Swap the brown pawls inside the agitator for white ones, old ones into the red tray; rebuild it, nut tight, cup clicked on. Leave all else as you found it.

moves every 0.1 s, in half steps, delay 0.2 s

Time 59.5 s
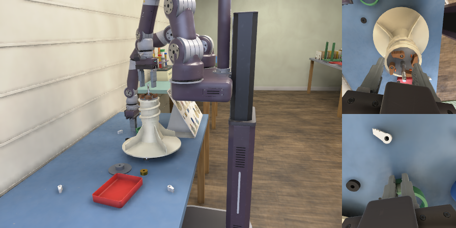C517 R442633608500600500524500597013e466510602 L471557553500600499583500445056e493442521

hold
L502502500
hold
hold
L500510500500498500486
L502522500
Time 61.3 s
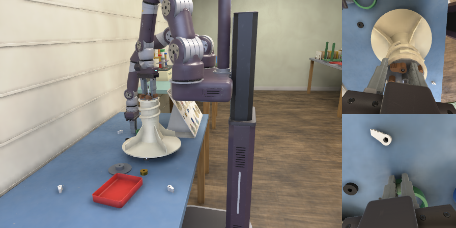C517 R442634608501600499524500597013e466512603 L471565554501600500583499444043e489447527

L502500500500500500500
hold
L500486500
L500468500
L502452498
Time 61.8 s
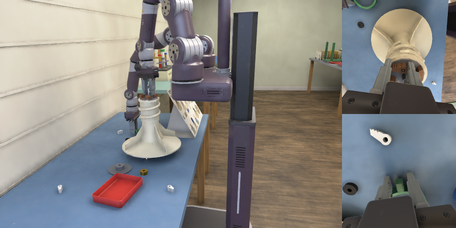C517 R442634608501600499524500597032e466512603 L471565554500600500583500444031e490446527

L502444498
L498438492500496500500
L497434482500492500500
R502494498 L493450465500484500500
R502486498500500502500 L490474447498478500500
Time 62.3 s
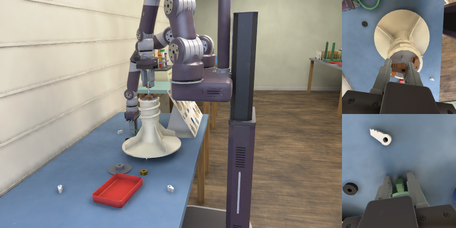C517 R442634608501600499524500597032e466512603 L471551553500600501584500445031e496439516

R502476500 L486496427498468498500
R500468500 L481514414498460500500
R500464500 L477532403498452500500
R502462500 L474548395498446500500
R502462500 L474564395498442500500
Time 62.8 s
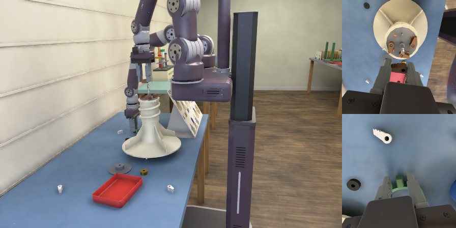C517 R442629608500600500524501597032e467505602 L467548536500600501595500470031e497437506

R502462500 L472574399496442503500
R500462500 L474582405496444503500
R500462500 L474586409496444503500
R500462500 L475590413496444503500
R500462500500502500500 L476592415498444500500
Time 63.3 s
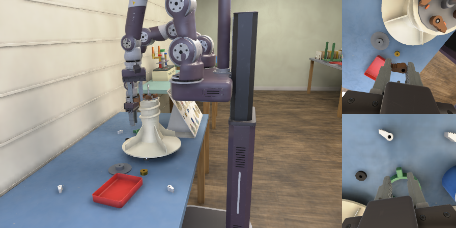C517 R442619608500600500524501597032e468496602 L459567510501600501598499520031e478445502

R490470502500514500500 L476592415498446500500
R474480503500530500500 L474592415498446502500
R460490506500544498500 L474594417498446502500
R452498507500552500500 L474594419498446502500
R452502507500552500500 L475594421498446502500
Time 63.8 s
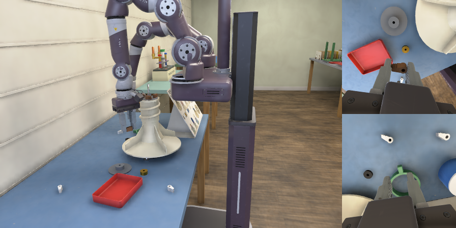C517 R438611609500600500538500593032e468492602 L451591488501600500577499564031e455467486

R454500505500552500500 L477594425498448502500
R458500504500548500500 L482590438498458502500
R464500505500540502500 L488584458498472502500
R471500506498532502500 L493570477498484502500
R478500504498524502500 L498552490
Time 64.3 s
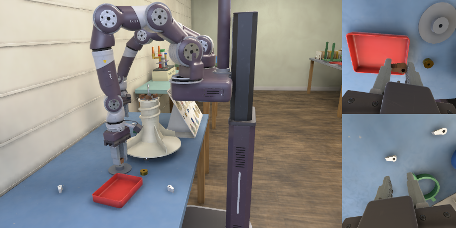C517 R426612610501600500575499566032e465498601 L445615469501600501543499590031e447490468

R488500502500514500500 L502530498
R496500501500506500500 L502512500
L502502500500498500500
hold
L502498500500500500500
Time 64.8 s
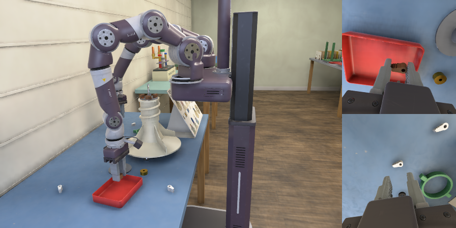C517 R422612611501600500585500553032e465501601 L444625467500600500539500592031e446498467

Le512500508
hold
hold
hold
hold
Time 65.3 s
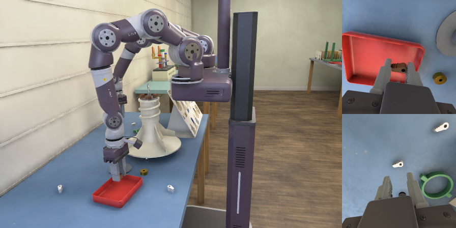C517 R422612611500600500584500554032e465501601 L444625467500600500538500592031e447498467

R502498500
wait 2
R502498502 L498508500
L494516501
R502498500 L496522501
L498524498
L502524500
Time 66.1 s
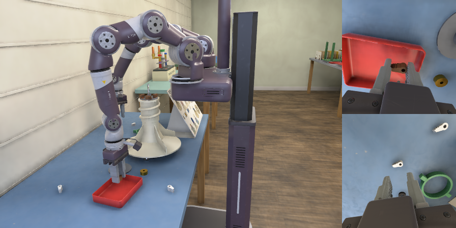C517 R422612611500600500584500554032e465500601 L443628467500600500538500592031e446501467

L502522500
L502514502
hold
L502498500
L502498500500498500500
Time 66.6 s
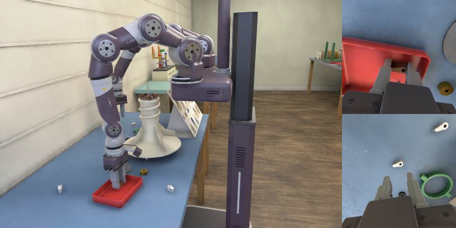C517 R422612611500600500584500554032e465500601 L443633467500600500538500592031e445506467

hold
hold
L502498500500500500514
L502498500500500500511
hold
hold
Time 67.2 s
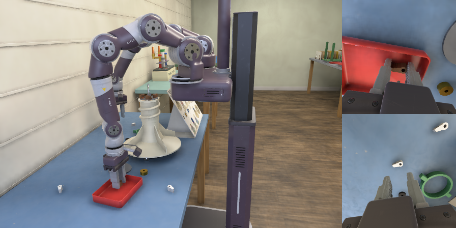C517 R422612611500600500584500554032e465500601 L443632466500600500537500593042e445506467

L502496500
L502478500
L502454502
L502430508
L503414516500502500500
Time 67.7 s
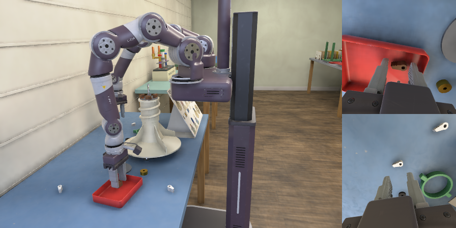C517 R422612611500600500584500554032e465500601 L444628466500600500537500593042e446501467

L507406535500504500500
L509404557500504500500
L511406577500506500500
L513406587500508498500
L515408589502508498500
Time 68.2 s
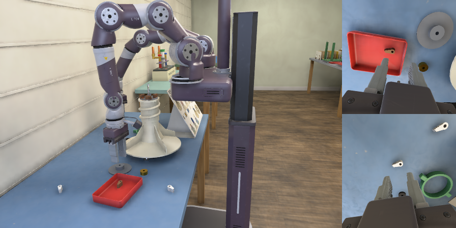C517 R422612611501600500584500554032e465501601 L445604478499600499540501592042e451477479

L513408591502508498500
L512406591500508498500
L511406591500508498500
L516410593500506500500
L521416598502508500500
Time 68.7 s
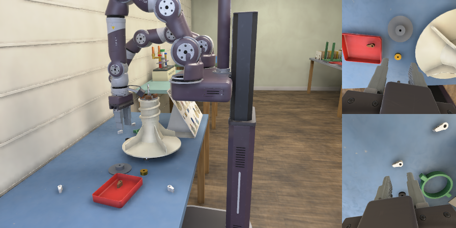C517 R422612611501600499584500554032e465501601 L448580502500600499547501588042e465455500

L526422601502508498500
L530428604502508498500
L537442607502508498500
L540456604504508497500
L542474590504506497500
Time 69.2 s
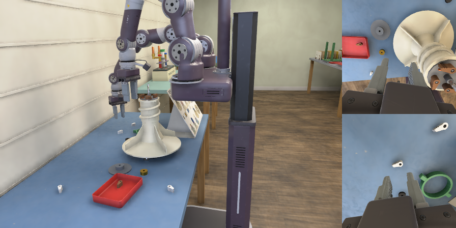C517 R422612611500600499584500554032e465501601 L455560529499600498552502585042e485443511

L538490572502504500500
L528508550502504500500
L518520529
L509518513
hold
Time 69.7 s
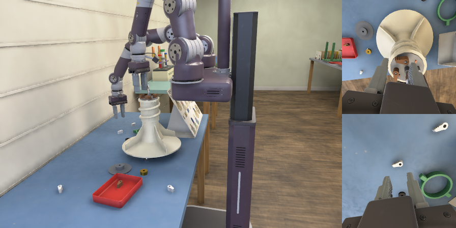C517 R422612611500600499584500554032e465500601 L463559545499600499556501583042e489443518

hold
hold
L502510500
L502522498
L502526498
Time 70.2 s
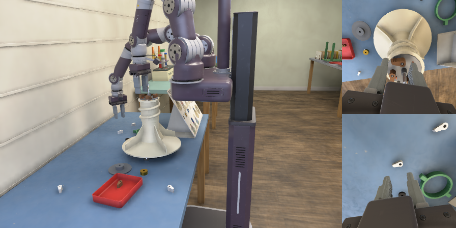C517 R422612611500600499584500554032e465500601 L463561546500600500556500583042e488444520

L502522500
L502514500
hold
hold
L502500500500500500460
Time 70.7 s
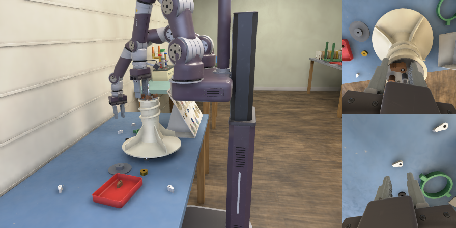C517 R422612611500600499584500554032e465500601 L463565546500600500556500583042e485447522

L502500500500500500460
L502500500500500500460
L502500500500500500490
L502496500500500500490
L502480500500498500490
L499460496
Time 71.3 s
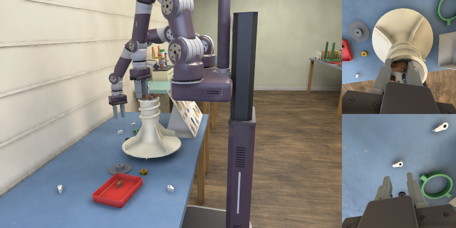C517 R422612611500600499584500554032e465500601 L463565546500600500556500583031e485447522

L494460479
L485472456500498500500
L477492431500496500500
L473512414498494500500
L474532397498494500500
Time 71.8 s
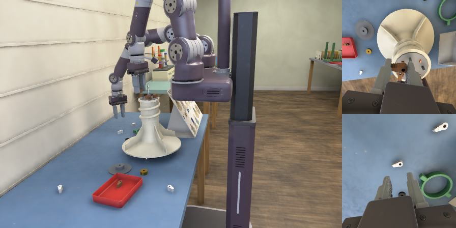C517 R422612611500600499584500554032e465500601 L460558538500600501554499584031e488442513

L476548388498492500500
L482562385498492500500
L489572390496492503500
L496582395496492503500
L499586398498492500500
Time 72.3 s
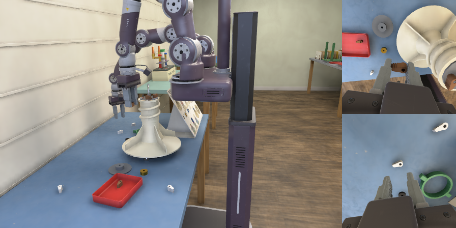C517 R422612611500600499584500554032e465500601 L454571510501600501549499587031e475448503

L501588402498492500500
L502590404498494502500e431582418
L500588406500494502500e441586407
L498588407498492502500
L501592410498492502500
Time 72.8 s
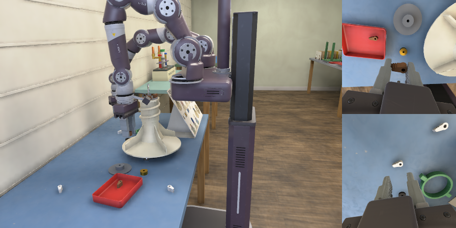C517 R422612611500600499584500554032e465500601 L453595483501600501543499590031e455468483

L502592414498494502500
L503588432498494500500
L502582455
L502566477
L502548491
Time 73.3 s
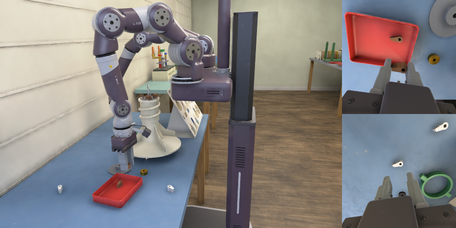C517 R422612611500600500584500554032e465500601 L453618464501600501538499593031e450491462

L504526497
hold
L502500500
hold
L500502502
L500514500
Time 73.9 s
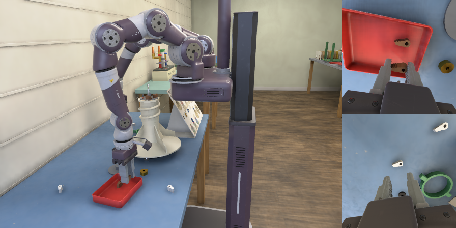C517 R422612611500600500584500554032e465500601 L453625462501600500538500593031e450498460

L498528500500498502500
L498534500
L502532500
L502520500
hold
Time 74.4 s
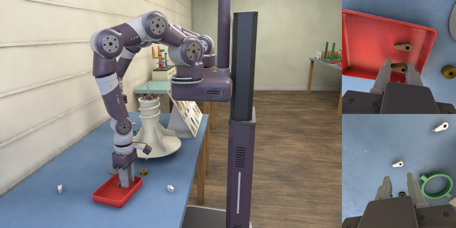C517 R422612611500600500584500554032e465500601 L453632462500600500537500593031e449505460

hold
hold
L502498500500500500515
L502498500500500500511
hold
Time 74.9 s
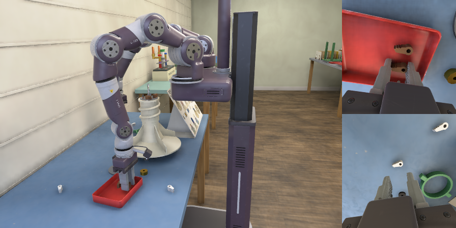C517 R422612611500600500584500554032e465500601 L453633462500600500537500593033e449506460

hold
L500486502
L500464500
L503438504500498500500
L504418511500494500500
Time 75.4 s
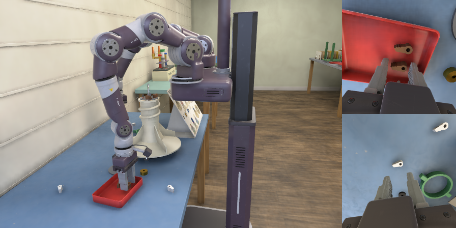C517 R422612611500600500584500554032e465500601 L452629462500600500537500593042e449502460

L508406531500484500500
L515400556500468498500
L521402579500456498500
L524404591500450500500
L522406595500448500500
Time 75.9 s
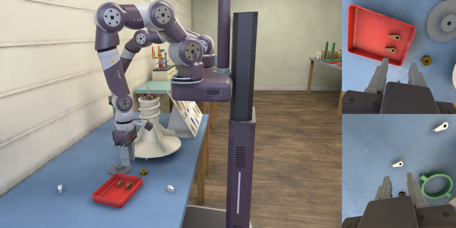C517 R422612611501600500584500554032e465501601 L455605473500600499517501599042e452478472

L523406597502446500500
L525408597502444500500
L525410597502444498500
L527412599502446498500e599424571
L526414603502446498500e620432550
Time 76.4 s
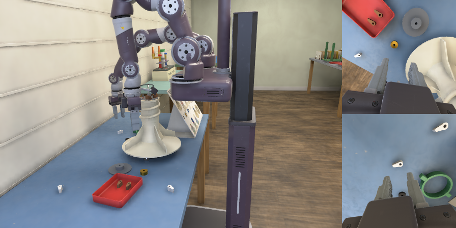C517 R422612611500600499584500554032e465501601 L461581499499600499468501595042e466454499

L522416604498446500500e623444533
L531428610502444500500e592462525
L530440604504450499500
L528456592504458497500
L522478573502468498500
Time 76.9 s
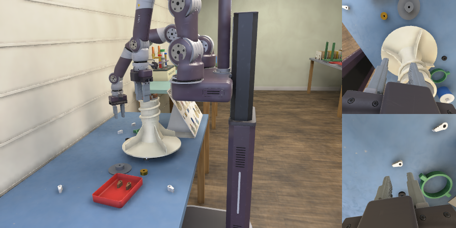C517 R422612611500600499584500554032e465500601 L468561527499600499428500569042e493441509

L517502548502478498500
L511514526504488497500
hold
hold
hold
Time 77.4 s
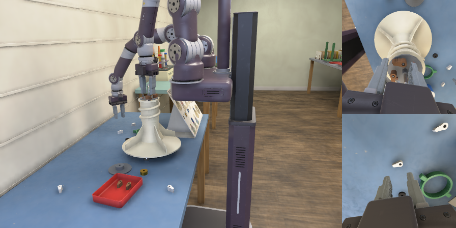C517 R422612611500600499584500554032e465500601 L471560538500600500417501555042e494442514

L502510500
L500520500
L500524500
L502522500
L502514500
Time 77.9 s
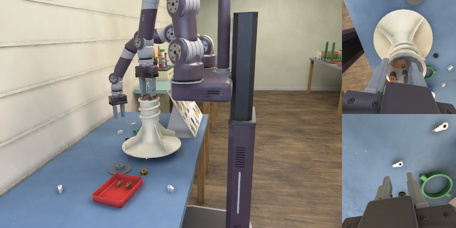C517 R422612611500600499584500554032e465500601 L471563538501600500417500556042e491444516

L502504500500500502500
hold
hold
L502500498500500500460
L502500498500500500460
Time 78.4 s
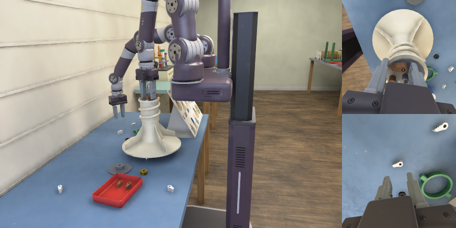C517 R422612611500600499584500554032e465500601 L471565538500600500417500556042e491445517

L502500500500500500467
hold
L500496500
L500478500
L499460496500502500500
L490462480500508500500
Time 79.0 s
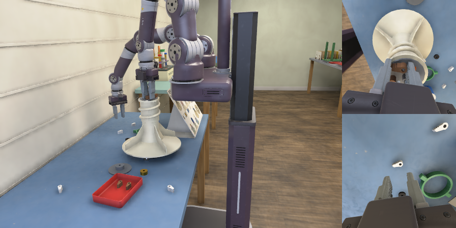C517 R422612611500600499584500554032e465500601 L471565538500600500417500556031e492444516

L478478459500516500500
L467506435498528500500
L459532414498538500500
L456554398498544500500
L457566392498548500500
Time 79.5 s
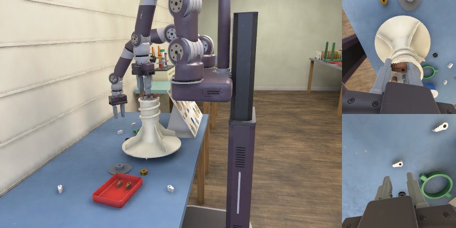C517 R422612611500600499584500554032e465500601 L466560528500600501427500568031e490442508

L461572391498550502500
L463576393498548502500
L465576393498548502500
L463576393498548502500
L463578393498548502500
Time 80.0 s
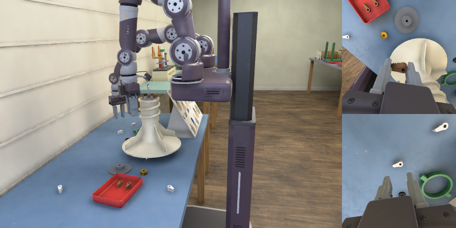C517 R422612611500600499584500554032e465500601 L454578501501600501461499592031e467455496

L463578395500548502500
L460572396500548502500
L457570394498548502500
L457572394498548500500
L458576398498546500500
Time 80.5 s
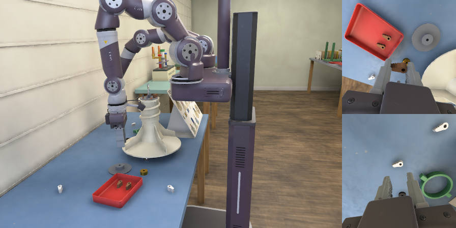C517 R422612611500600500584500554032e465500601 L445600473500600501504499600031e451475472

L466578417498536502500
L472576440498526502500
L481564465498516502500
L491548483
L495526493
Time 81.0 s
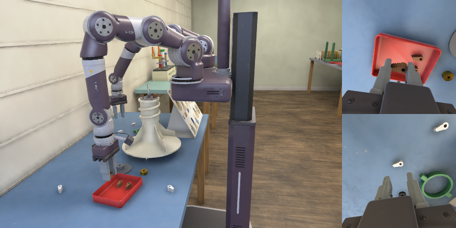C517 R422612611500600500584500554032e465500601 L438620452501600500536499593031e445495455

Le553520531
hold
hold
hold
hold
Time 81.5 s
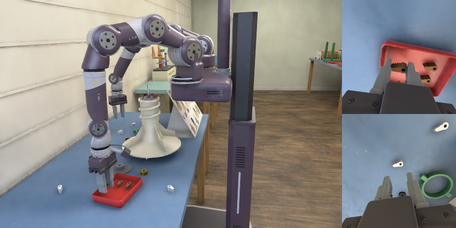C517 R422612611500600500584500554032e465501601 L436625451500600499537501593031e452500459

hold
hold
L504514501
L502528502500502500500
L502536502
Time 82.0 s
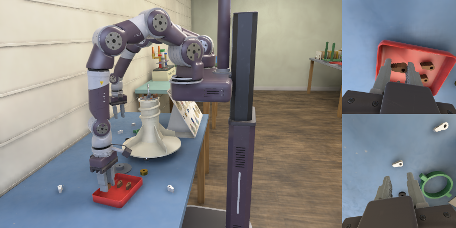C517 R422612611500600500584500554032e465500601 L437625451500600500537500593031e451501459

L502532500
L502520502
hold
hold
hold
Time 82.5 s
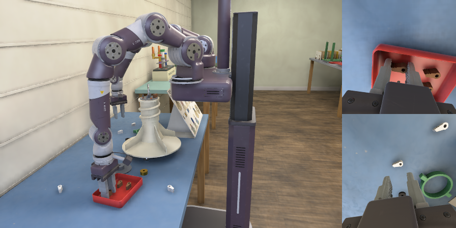C517 R422612611500600500584500554032e465500601 L437633451500600500538500593031e451507458

L504500501500500500515
L504500501500500500511
L502500500
hold
L502486500
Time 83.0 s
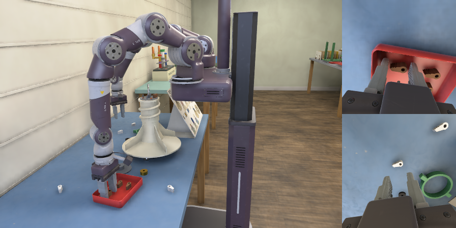C517 R422612611500600500584500554032e465500601 L437633451500600500538500592042e451508458

L502464502
L503440504500504500500
L506420511500512500500
L518408529502532500500
L531406553502558500500
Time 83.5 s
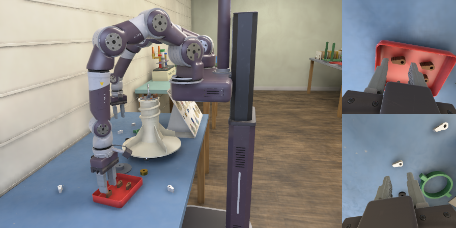C517 R422612611501600500584500554032e465501601 L437622452500600500541501591042e452496460

L543408573502582500500
L549412586500596498500
L554416591500602498500e543416577
L555418593502604498500e554418579
L557418593502604498500
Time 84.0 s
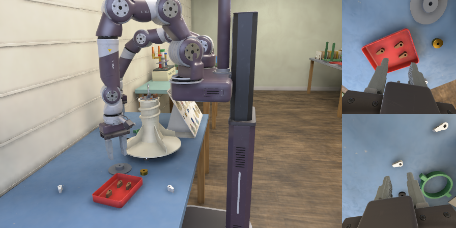C517 R422612611501600499584500554032e465501601 L447598471499600499591501541042e461472475

L556418591502604498500
L555418593502606498500e572426570
L553420594504606497500
L555424597504606497500
L554428600504608497500
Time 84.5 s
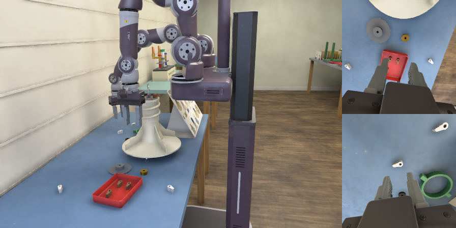C517 R422612611501600499584500554032e465501601 L461576495499600499587500450042e479452495

L549434607504610497500
L546442611504610497500
L543454616503610495500
L539466619503606495500
L533478610503594495500
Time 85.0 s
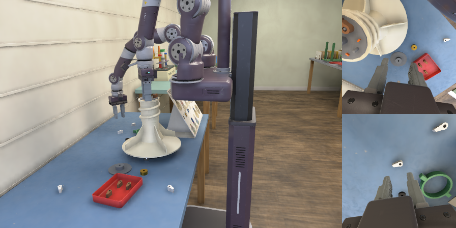C517 R422612611500600499584500554032e465500601 L473560523499600498507498400042e499441504

L526488593503576495500
L518502570504556497500
L511518547504536497500
L507522525504520497500
L502512512
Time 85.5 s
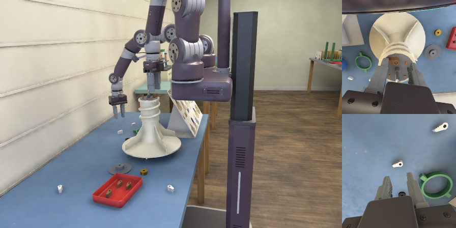C517 R422612611500600499584500554032e465500601 L479558545500600499448499415042e499443514

hold
hold
hold
L502510500
L502520500500502500500
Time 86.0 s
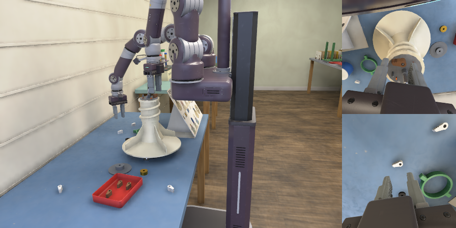C517 R422612611500600499584500554032e465500601 L479560546500600500445500417042e498444516

L502526500
L502522500
L502514500
hold
hold
